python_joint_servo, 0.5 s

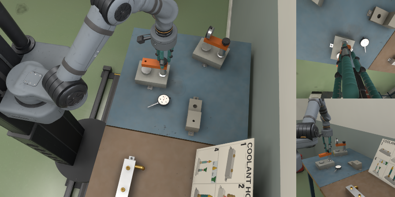R joints 8 -60 42 96 -13 49 -20, 467 289 146, 0 0 -100, 86 -52 1, 35. Torso joints 865. Base. Camera 561 -326 1074, -12 41 -90, 98 20 -4
arm.servo_j([0.146, -1.043, 0.738, 1.672, -0.232, 0.852, -0.349])
arm.gripper.move(0.035)
torso.move(0.865)
base.move(0.000, 0.000, 0.000)

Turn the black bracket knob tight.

arm.servo_j([0.154, -1.052, 0.746, 1.661, -0.232, 0.859, 0.756])
arm.gripper.move(0.026)
